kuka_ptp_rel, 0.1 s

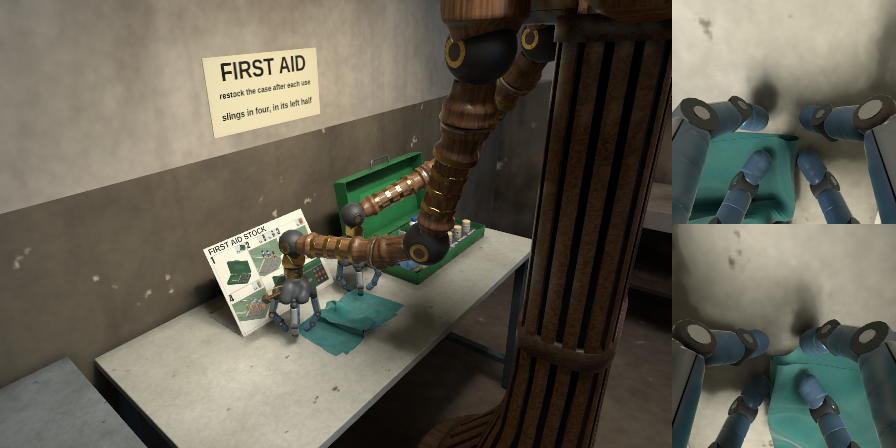R joints 28 37 -97 73 37 -75 -71, 564 -40 824, -1 -7 -100, -62 78 -5, 44, tips 0 -32 179, 32 0 179, 0 32 179, -33 0 179. L joints -28 10 35 75 -9 -83 -147, 603 263 823, 1 6 -100, 78 62 5, 44, tips 0 32 179, 32 0 179, 0 -32 179, -32 0 179. Torso joints 650. Base. Camera -231 1122 1678, 56 -73 -40, -81 -59 -5

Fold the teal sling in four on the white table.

R: PTP_REL {A1 -0.05, A2 -0.01, A3 0.02, A4 -0.07, A5 0.00, A6 0.04, A7 -0.01}
R: GRIP(44.4)
L: PTP_REL {A1 0.05, A2 0.03, A3 0.00, A4 -0.18, A5 -0.02, A6 0.15, A7 -0.01}
L: GRIP(44.5)
